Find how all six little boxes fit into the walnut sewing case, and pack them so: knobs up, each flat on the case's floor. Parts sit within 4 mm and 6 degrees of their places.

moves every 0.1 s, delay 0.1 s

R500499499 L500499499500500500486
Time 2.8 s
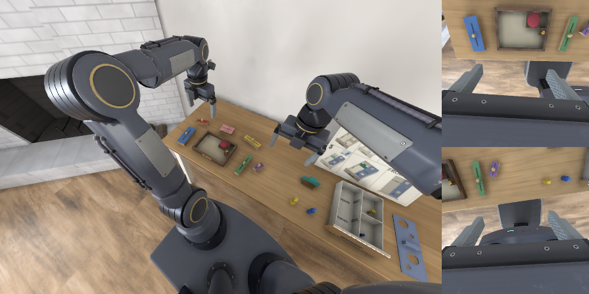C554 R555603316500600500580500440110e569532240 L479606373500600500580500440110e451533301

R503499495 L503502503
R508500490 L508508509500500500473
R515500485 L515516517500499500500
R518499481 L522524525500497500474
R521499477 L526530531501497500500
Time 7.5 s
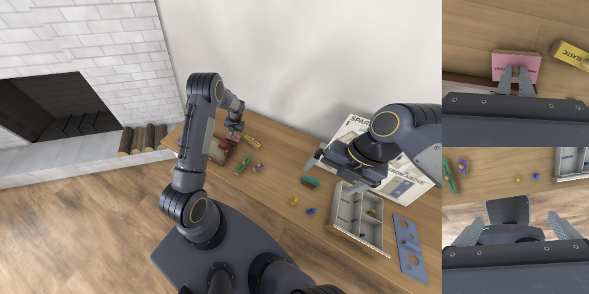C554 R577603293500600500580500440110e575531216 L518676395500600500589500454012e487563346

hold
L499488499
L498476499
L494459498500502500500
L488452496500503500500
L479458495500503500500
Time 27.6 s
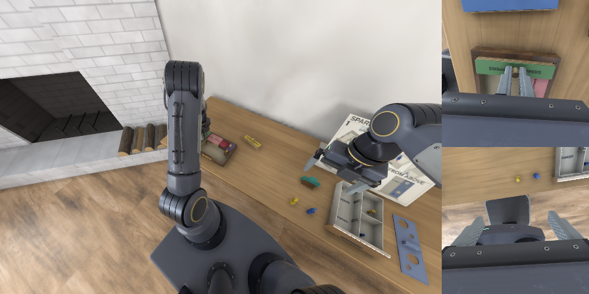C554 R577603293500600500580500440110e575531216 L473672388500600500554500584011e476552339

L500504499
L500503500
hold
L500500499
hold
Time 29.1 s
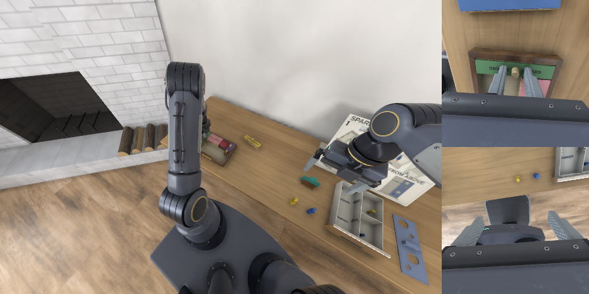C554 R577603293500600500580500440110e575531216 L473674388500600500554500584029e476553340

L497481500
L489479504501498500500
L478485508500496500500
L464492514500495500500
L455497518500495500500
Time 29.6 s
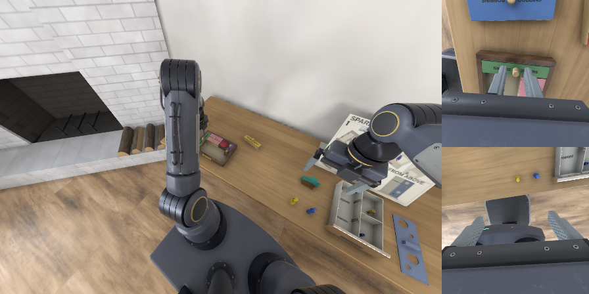C554 R577603293500600500580500440110e575531216 L466667391500600500551500586029e472551338

L452500519500494500500
L456502517500495500500
L470504512500497500500
L483507506
L494505502501499500500
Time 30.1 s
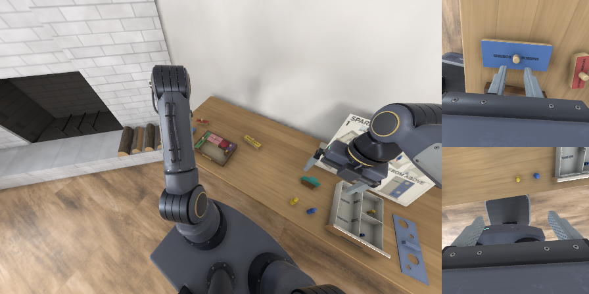C554 R577602293500600500580500440110e576531216 L446668399500600499544501590029e465558344

hold
hold
hold
L500503499
L501507500
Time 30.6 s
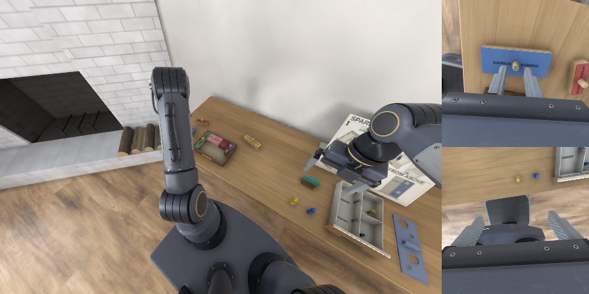C554 R577603293500600500580500440110e575531216 L445669400500600500544500590029e464558344

L501512500
L500514500
L499512499
L500507499
L501502499
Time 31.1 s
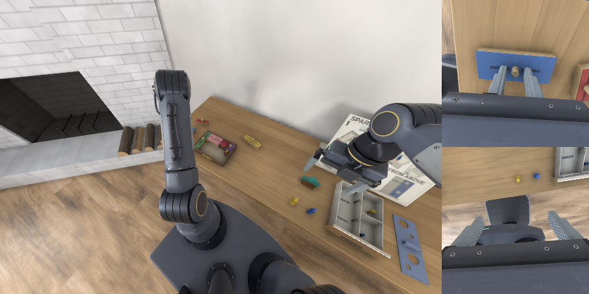C554 R577603293500600500580500440110e575531216 L445675400500600500544500590029e464562347

hold
hold
L500499499500500500471
hold
hold
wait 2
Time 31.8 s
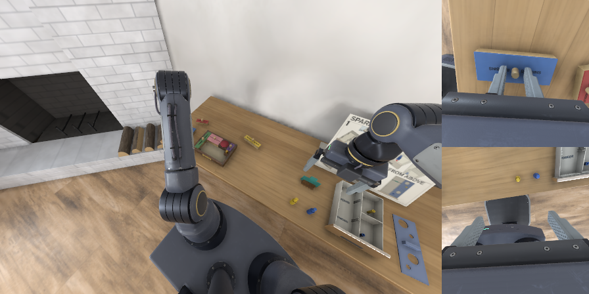C554 R577603293500600500580500440110e575531216 L446676400500600500544500590017e464562347

hold
hold
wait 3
L500489498500502500500
L501478498500504500500
L504466497500512500500
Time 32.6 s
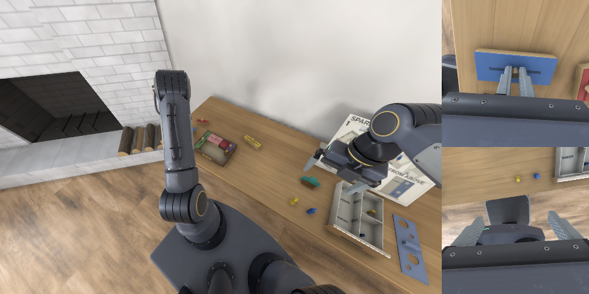C554 R577603293500600500580500440110e575531216 L446672400500600500546500589012e464560345

L507460494500520500500
L512461490500525500500
L517468486500526500500
L523478481500528500500
L527489477500528500500
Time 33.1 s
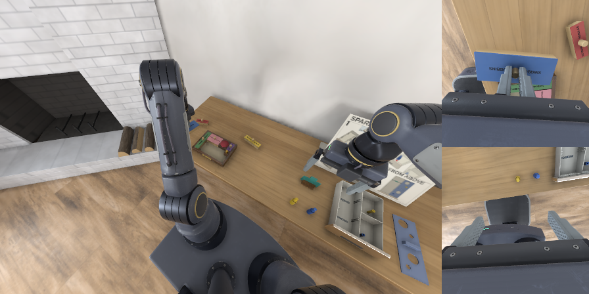C554 R577603293500600500580500440110e575531216 L453656394500600500578500562012e463548334

L530496475500527500500
L530498475500527500500
L530499475500527500500
L531499475500527500500
L530499475500526500500
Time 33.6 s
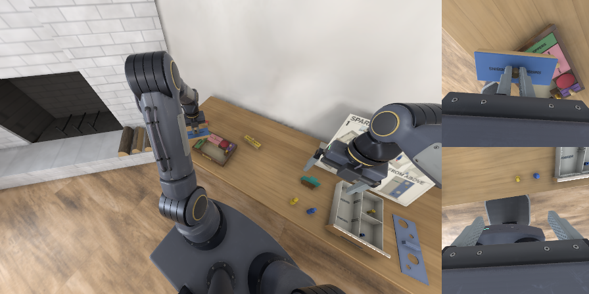C554 R577603293500600500580500440110e575531216 L468655382500600500598500518012e463542326

L531498475500527500500
L530499475499527500500
L530499475500527500500
L529501476500526500500
L526505478500524500500
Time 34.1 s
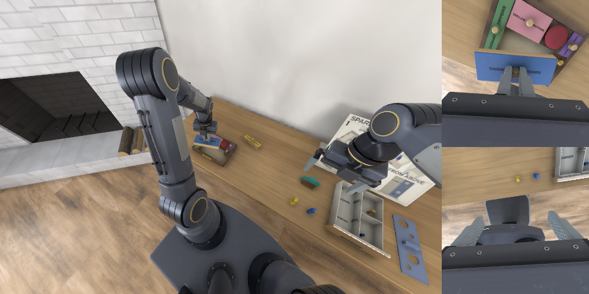C554 R577603293500600500580500440110e575531216 L484655370500600501595500470012e464538320

L520517483500522500500
L514528487500519500500
L507527493499511499500
L503519497
L500509499500501500500
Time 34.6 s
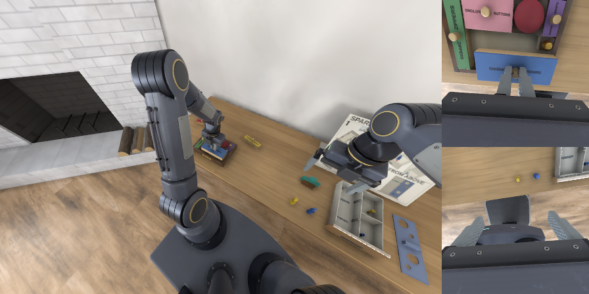C554 R577603293500600500580500440110e575531216 L490666364500600500584499446012e468542327

hold
hold
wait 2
L500500499
L500502499
L500504499
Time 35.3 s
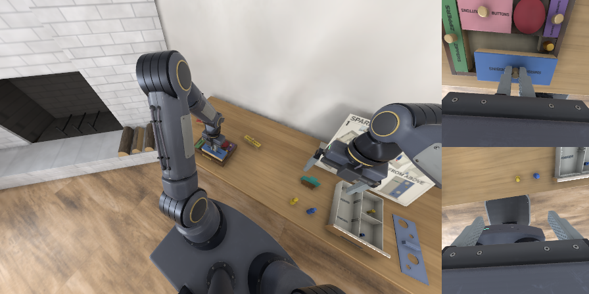C554 R577603293500600500580500440110e575531216 L490667364500600500584500445012e469543328

L499505499
L499505499
L500505499
L500505499
L500505499
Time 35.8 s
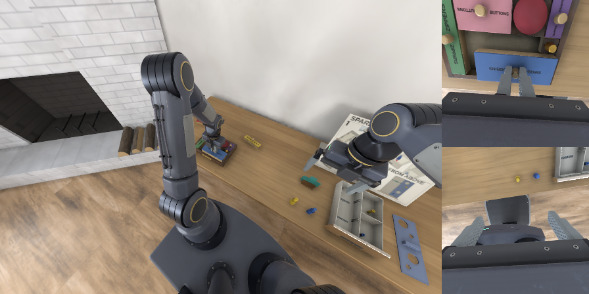C554 R577603293500600500580500440110e575531216 L490670364500600500584500445012e470544330

L500505498
L501505498
L500504499
L500503499
L500502499
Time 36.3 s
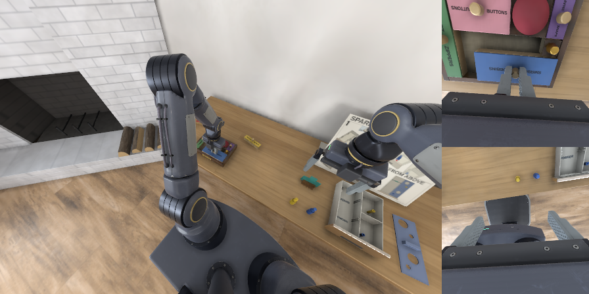C554 R577603293500600500580500440110e575531216 L490673364500600500584500446012e471546332

hold
hold
L500499499501500500517
hold
hold
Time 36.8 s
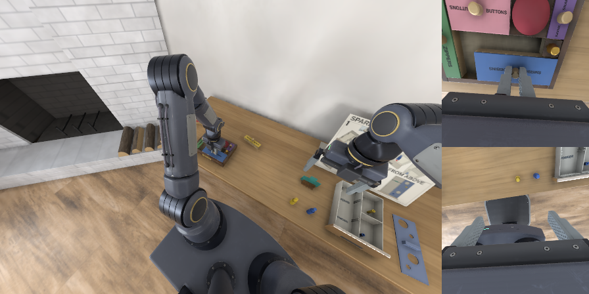C554 R577603293500600500580500440110e575531216 L490674364500600501584500446012e472546332

hold
hold
hold
hold
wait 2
L500490500
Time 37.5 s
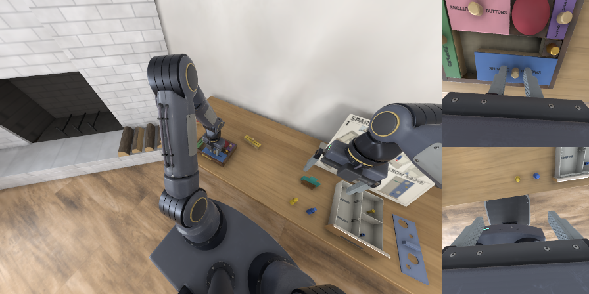C554 R577603293500600500580500440110e575531216 L490674364500600501584500446029e472546332

L502482501
L511480504500501500500
L522485508500503500500
L536491513500504500500
L544497517500505500500
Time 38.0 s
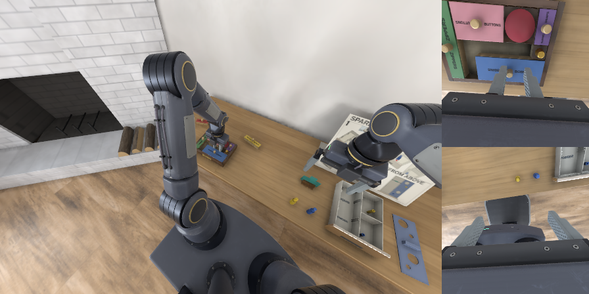C554 R577603293500600500580500440110e575531216 L499666368500600501582500443029e473544330

L549499519500505500500
L550499520500506500500
L550499520500506500500
L551500520500506499500
L549500519500505499500
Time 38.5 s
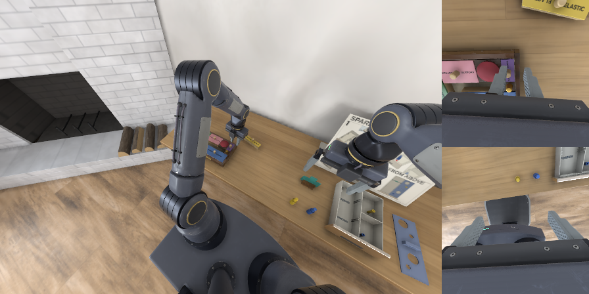C554 R577603293500600500580500440110e575531216 L524666378500600500576500435029e488552336

L550499519500505500500
L546500518500505500500
L541502516501504500500
L528505511
L516506506501501499500
